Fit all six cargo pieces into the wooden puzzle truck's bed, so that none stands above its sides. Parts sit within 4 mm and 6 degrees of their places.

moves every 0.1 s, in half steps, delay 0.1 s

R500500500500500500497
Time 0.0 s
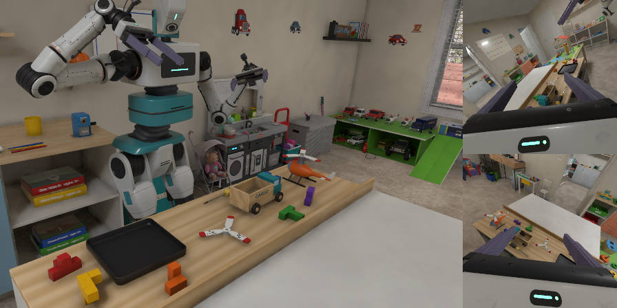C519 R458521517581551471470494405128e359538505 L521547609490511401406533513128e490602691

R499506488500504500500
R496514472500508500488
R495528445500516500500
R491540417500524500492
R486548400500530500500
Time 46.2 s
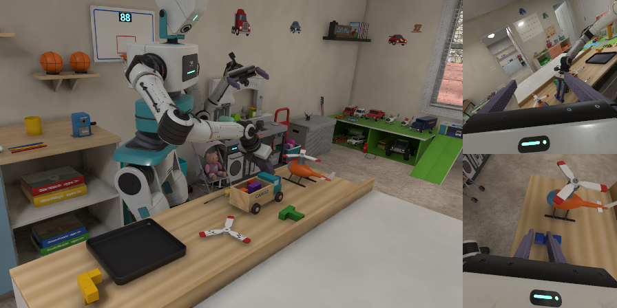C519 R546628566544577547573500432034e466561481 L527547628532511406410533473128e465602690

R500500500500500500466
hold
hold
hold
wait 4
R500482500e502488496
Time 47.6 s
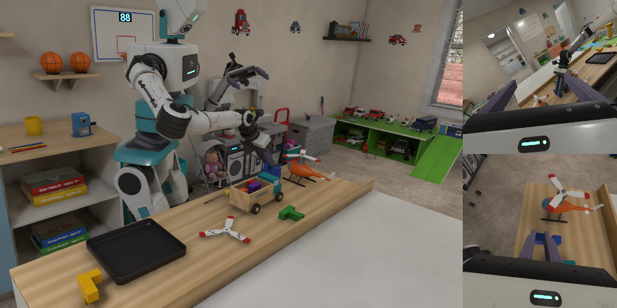C519 R545611562550576541564500423022e463554476 L527547627532511406410533473128e465602690

R489434439500552500500
R491462437500554500500
R493486437500556500500
R496498435500556500500e502502502
R498502436500554500500
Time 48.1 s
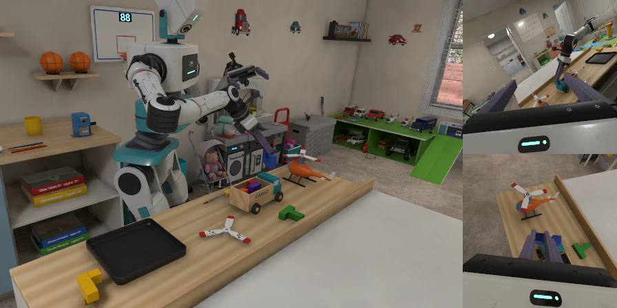C519 R542599546563576513519500402022e459552474 L527547628532511406410533473128e465602690

R496502433500554500500
R490504435500554502500
R483502438498554502500
R475502438498556500500
R467502437500556500500
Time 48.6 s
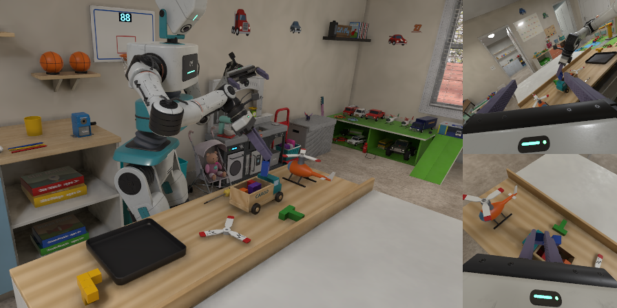C519 R540599530562577484474501403022e461554476 L527547627532511406410533473128e465602690

R459504440500552500500
R457508444498548500500e508496503
R469520461498534502500e508490501
R484528479500520502500e504496500
R493522493
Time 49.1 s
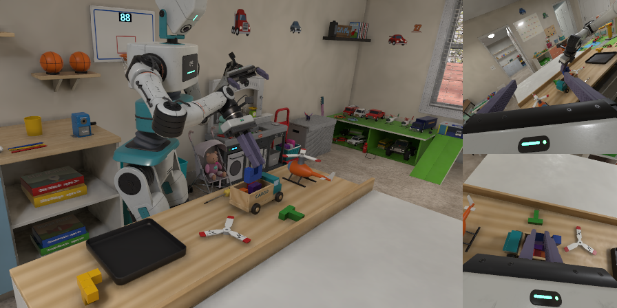C519 R531601515549576458435500424022e463555477 L527547628532511406410533473128e465602690

hold
hold
hold
R506502495
R511502489
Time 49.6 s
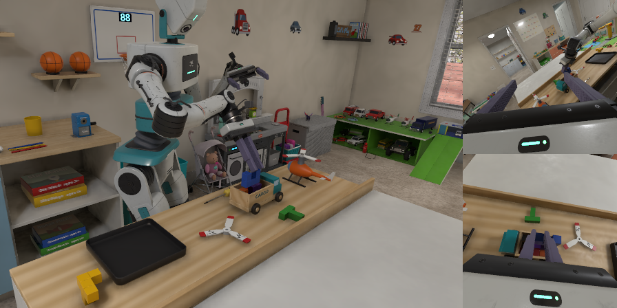C519 R530604514547577457432500426022e463555477 L527547628532511406410533473128e465602690

R513506487
R511506491
R506504495
R502502498
R500508500
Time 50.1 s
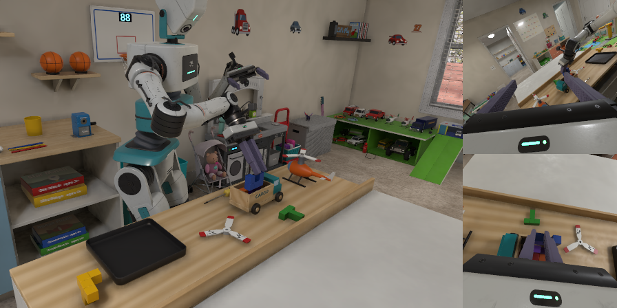C519 R533606511547577457432500426022e462555476 L527547628532511406410533473128e465602690

R500516500
R500518500
R500516500
hold
hold
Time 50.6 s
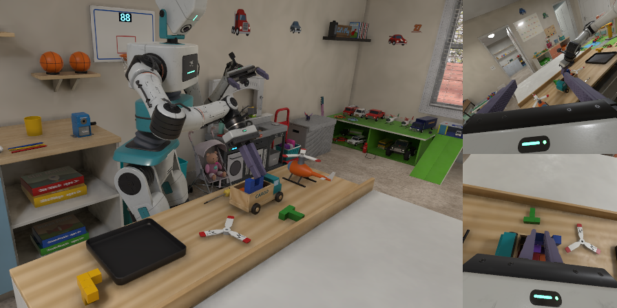C519 R533609511547577457432500426022e461556477 L527547628532511406410533473128e465602690

hold
R498512500
R498522500
R500522500
R500516500
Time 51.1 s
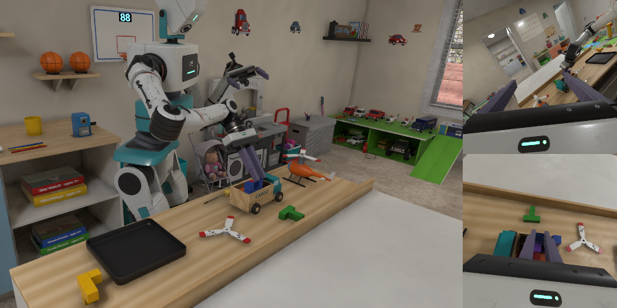C519 R533613511547577457432500426022e461558477 L527547627532511406410533473128e465602690

R500514500
R500512500
R500508500
hold
hold
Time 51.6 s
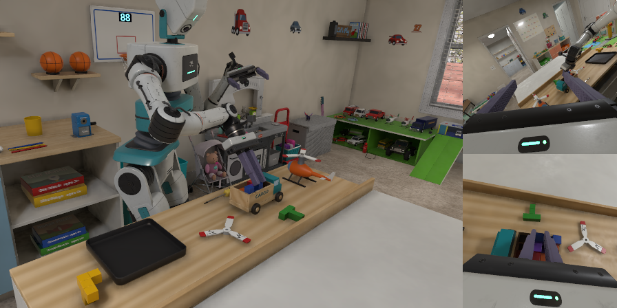C519 R533616511547577457432500426022e461559477 L527547628532511406410533473128e465602690

hold
R500510500
R500520500502502500500
R500522502
R500516502
R500510500
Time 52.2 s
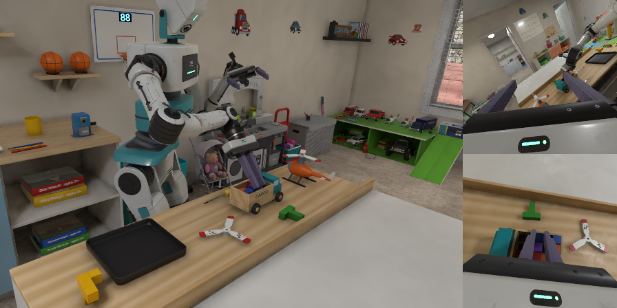C519 R533619511547577457432501427022e460560478 L527547627532511406410533473128e465602690

R500504500500500500510
R500500500500500500508
hold
hold
hold
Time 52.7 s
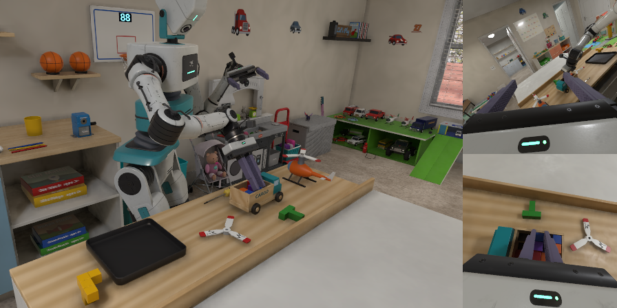C519 R533620511547577457432501427030e460561478 L527547628532511406410533473128e465602690

hold
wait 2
R500480500
R497460494498502500510
R485450469498512498500
R467452437496524496525
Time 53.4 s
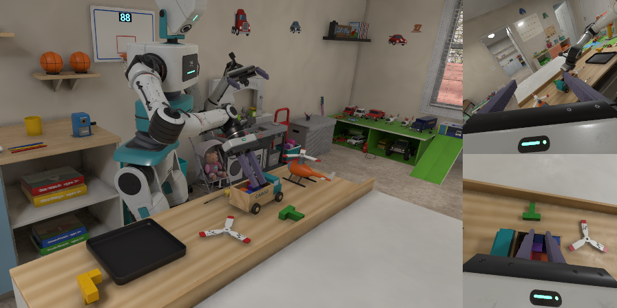C519 R532614510546577456431501428030e459558476 L527547628532511406410533473128e465602690

R452472406494534496500
R439494388492542495519e446472471
R432504384492544495500
R425504387492542497513
R419504393490542499500
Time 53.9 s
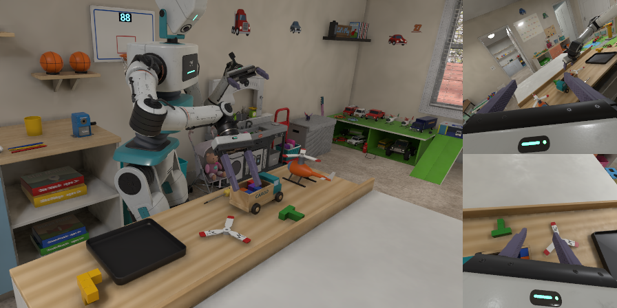C519 R517610483531572438410501456080e444551469 L527547628532511406410533473128e465602689

R415504396490542499511
R408506400492540499500
R404506405494540499507
R399504413496540500500
R395504419498540500504
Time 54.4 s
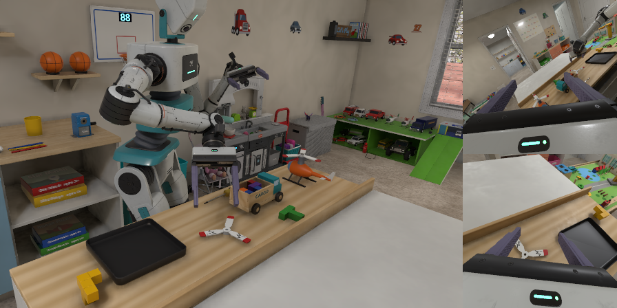C519 R495611458508567427401501489101e431544466 L527547628532511406410533473128e465602689

R395504419500540502500
R397506417500540502500
R401506415500540500500
R403506413502540500500
R407506410502542500500
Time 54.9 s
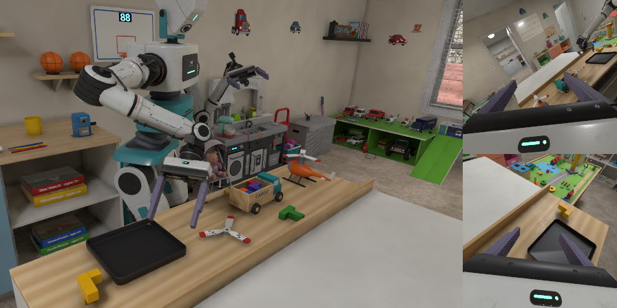C519 R465613432478567429405501530105e415530466 L527547628532511406410533473128e465602689

R410506408502542500503
R411506410500542500500
R413506410498540500500
R417508413500538500500
R426510421500536502500
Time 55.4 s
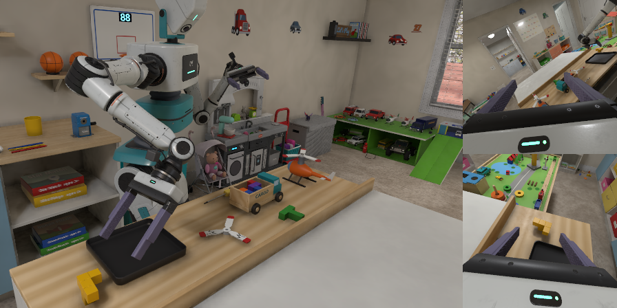C519 R443614409454567442422500562108e413528466 L527547628532511406410533473128e465602690

R450520446498524502500
R476530474498510500500
R493522491
R500508500500500500500
hold
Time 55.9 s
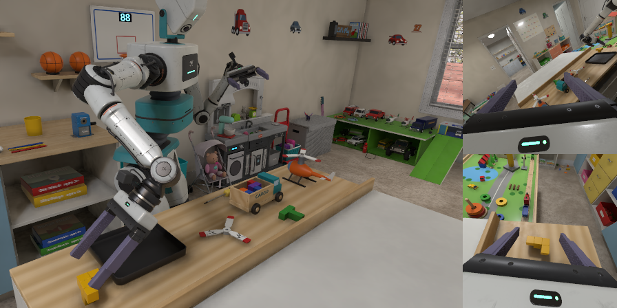C519 R431619397444567452435500576108e417533465 L527547627532511406410533473128e465602690

R502500500
R502502500500500500474
R502510500
R502520500
R500524500
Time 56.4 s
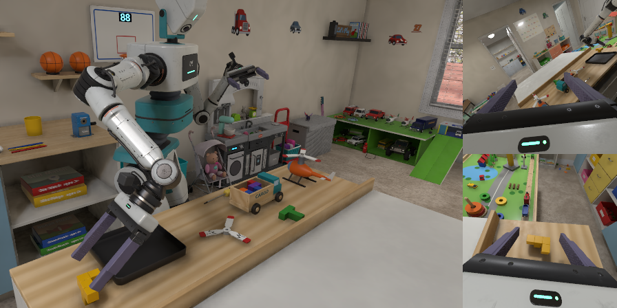C519 R431622397443567452435500576108e419534465 L527547628532511406410533473128e465602690

R500522500500502500500
R500520500
R500518500
hold
hold
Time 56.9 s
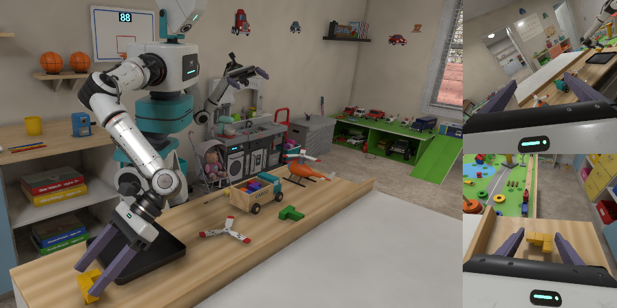C519 R431626397443567453436500577082e421537465 L527547628532511406410533473128e465602689

R502500500
R502500500500500500460
R500500500500500500460
R500500500500500500460
R500500500500500500460
R500500500500500500490
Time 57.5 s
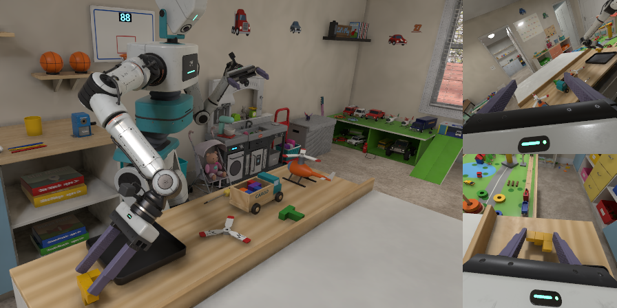C519 R431627397443567452436500577070e421537465 L527547628532511406410533473128e465602689

R500500500500500500490
R500500500500500500490
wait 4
R500480500
R506458499500496500500
R533446493500482500500
R561448487500468500500
R582458483500458500500
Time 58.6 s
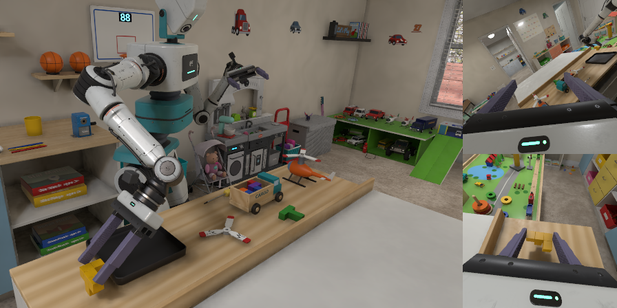C519 R436618396448567447429500570070e418533465 L527547628532511406410533473128e465602689

R590468482500454500500
R592474484498452500500
R593476488498452500500
R595478496500452500500
R596482504500452500500
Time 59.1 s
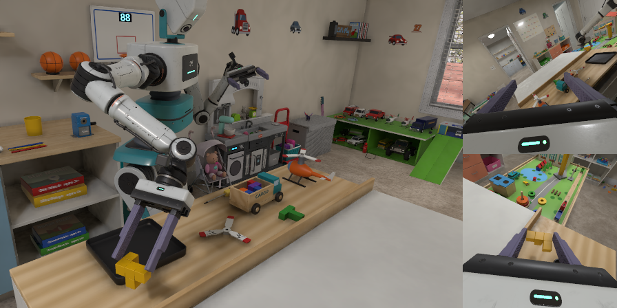C519 R461610392475567430406500534070e416531466 L527547627532511406410533473128e465602689

R597486512500452500500
R599488519500452500500
R600492527500452498500
R600494533500452498500
R597494540500452500500
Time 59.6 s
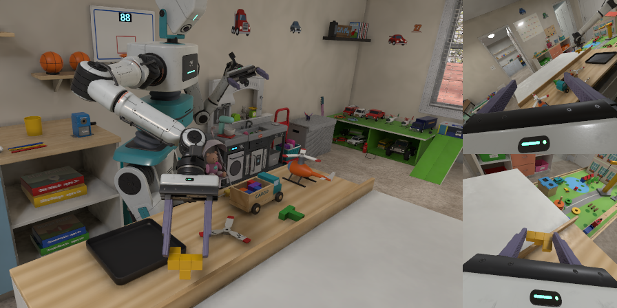C519 R490606398511567426401500485070e416530466 L527547628532511406410533473128e465602689

R592494546500452500500
R590494552500452498500
R587494560500452498500
R582494569500452500500
R578494575500452500500
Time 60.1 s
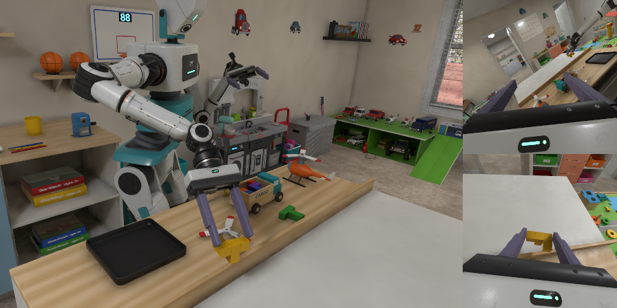C519 R514605414542567438418499443070e417531466 L527547627532511406410533473128e465602689

R575494581502452498500
R571494584502452500500
R565494590500452500500
R556494593500452498500
R548496596500452500500
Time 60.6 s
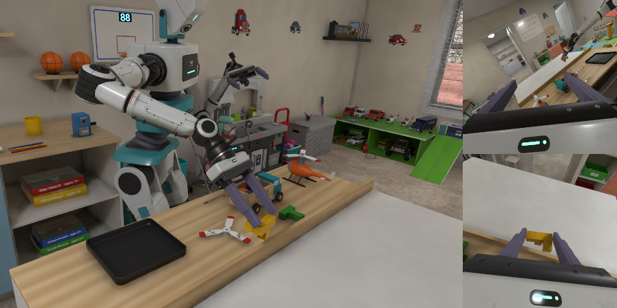C519 R533603438565567463451500413070e418532465 L527547628532511406410533473128e465602689

R542494600500452500500
R535494605502452500500
R527494607502452500500
R521496608500452500500
R515496608500452500500
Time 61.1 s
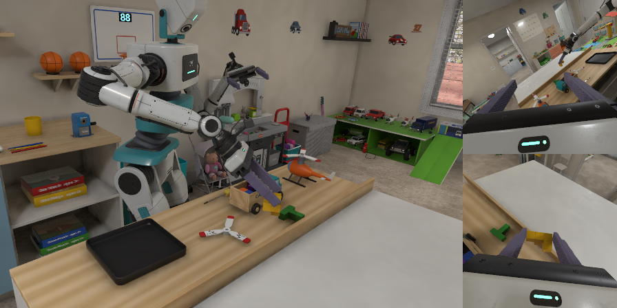C519 R541601463574567492489500401070e419533465 L527547628532511406410533473128e465602689

R507496607500450500500
R499494606500450500500
R489492605500452500500
R481494605500452500500
R475494604500450500500
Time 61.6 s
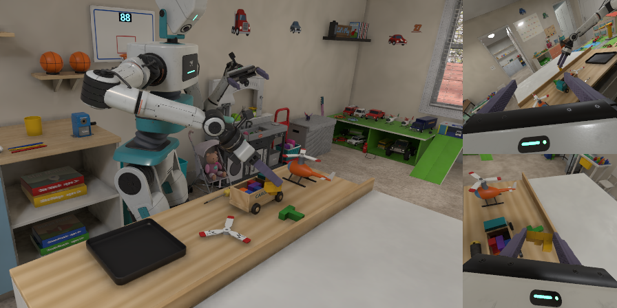C519 R540600495569567528538500407070e422535465 L527547628532511406410533473128e465602689

R469496602502450500500
R467496600502452500500e514506497
R468500592500456500500e520508498
R478512566500468500500e520508498
R487526537500482500500e516514501
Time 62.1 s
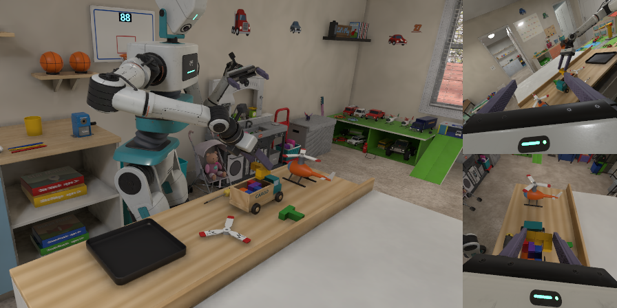C519 R532600518553567552570500428070e425537465 L527547628532511406410533473128e465602689

R495520514500492500500
hold
hold
hold
R509502509
R518504520500500498500
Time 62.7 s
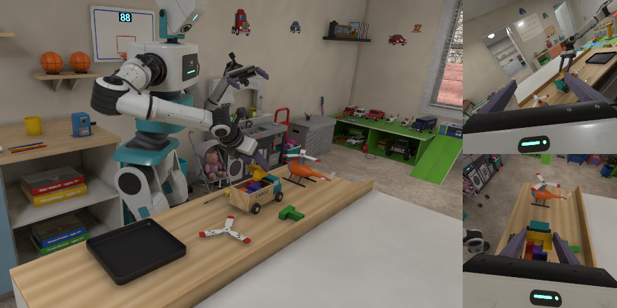C519 R531603521550567555574500432070e428540465 L527547628532511406410533473128e465602689

R522506524
R520508520
R513504511
R504502502
R500508500
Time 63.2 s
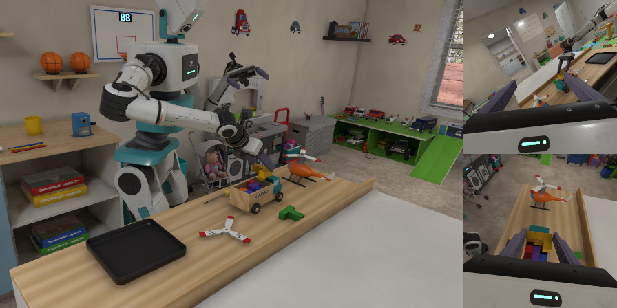C519 R536605526551566555574500432070e432543466 L527547628532511406410533473128e465602689

R500516500
R500518500
R498516500
hold
R500502500
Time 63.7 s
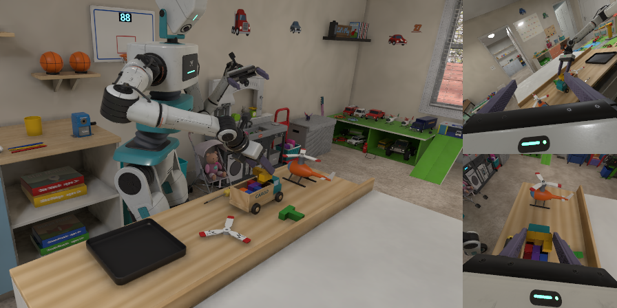C519 R536608526551566555574500432070e433544466 L527547628532511406410533473128e465602689

hold
hold
R500510500
R500522502
R500524502
R500518500
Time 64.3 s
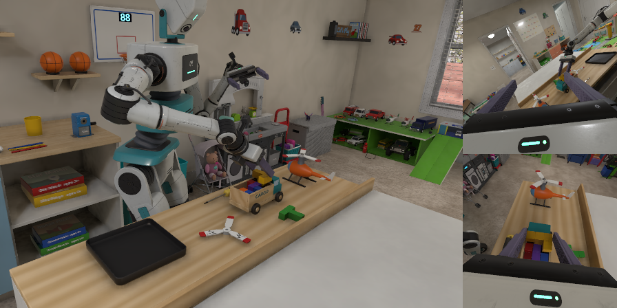C519 R536611526551566555574500432070e433545466 L527547628532511406410533473128e465602689

R500514500
R500510500
R500506500
hold
hold
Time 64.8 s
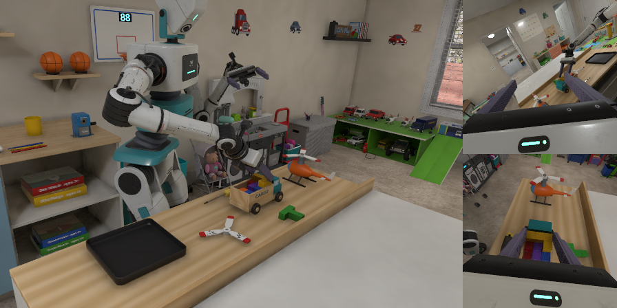C519 R536614526551566555574500432070e434546466 L527547628532511406410533473128e465602689

hold
R500508500
R500514500502500500500
R500514500
R500510500
R500506500
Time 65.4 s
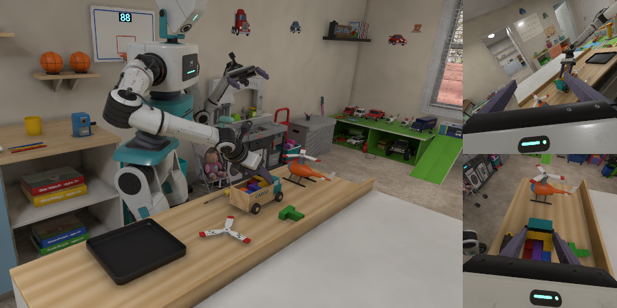C519 R536617526551566555574500432070e434547467 L527547627532511406410533473128e465602689

R500502500500500500510
R500500500500500500508
hold
hold
hold
